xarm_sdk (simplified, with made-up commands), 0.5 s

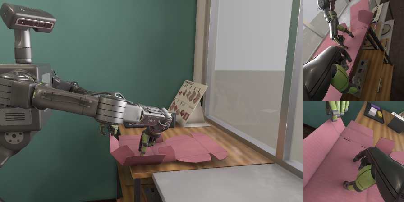R 491 -16 17, -29 2 -96, 6 100 0, 41, tips 17 9 125, 16 87 126, 7 44 72, -10 40 65, -21 39 59. L 352 133 47, 12 -13 -98, -64 75 -18, 27, tips 16 -18 106, 16 -76 107, 6 -44 74, -10 -40 66, -22 -39 60. Base. Camera 303 -1099 444, 20 96 -17, 98 -20 2
right.set_servo_cartesian([490.6, -15.7, 17.4, -179.9, -17.1, 176.4])
right.set_gripper_position(363)
right.move_thumb(17.2, 9.2, 124.7)
right.move_index(15.6, 86.8, 126.0)
right.move_middle(6.6, 43.7, 72.5)
right.move_ring(-9.6, 40.0, 65.2)
right.move_little(-21.5, 38.8, 58.5)
left.set_servo_cartesian([352.0, 132.7, 46.8, -169.9, 0.3, -139.5])
left.set_gripper_position(239)
left.move_thumb(16.0, -17.9, 106.2)
left.move_index(16.3, -75.9, 107.2)
left.move_middle(6.3, -43.8, 74.2)
left.move_ring(-9.7, -40.4, 65.9)
left.move_little(-21.6, -39.1, 59.6)
base.move(0.0, 0.0, 0.0)

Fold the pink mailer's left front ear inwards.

right.set_servo_cartesian([487.8, -18.3, 6.4, -179.0, -17.4, 176.4])
right.set_gripper_position(421)
right.move_thumb(14.9, 4.5, 124.5)
right.move_index(15.1, 89.9, 125.9)
right.move_middle(6.7, 43.7, 71.9)
right.move_ring(-9.6, 40.0, 65.3)
right.move_little(-21.3, 38.8, 58.5)
left.set_servo_cartesian([389.2, 138.9, 38.7, -170.0, 0.6, -143.1])
left.set_gripper_position(240)
left.move_thumb(16.2, -18.3, 105.9)
left.move_index(16.3, -76.0, 107.2)
left.move_middle(6.3, -43.4, 74.2)
left.move_ring(-10.2, -40.2, 66.0)
left.move_little(-20.9, -39.0, 59.5)
base.move(0.0, 0.1, 0.0)
